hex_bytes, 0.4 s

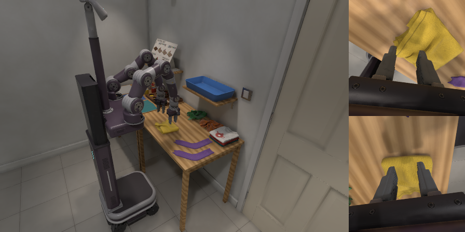R 3 817 1319, -4 100 8, -84 1 -55, 38. L -99 812 1477, 0 100 0, 89 0 -45, 38. Base. Camera 951, 1 50 86, 100 -2 0

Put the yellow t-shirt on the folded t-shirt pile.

7C98267F982D7DB9AD9837E789E7FE81C7F38AC973800800800
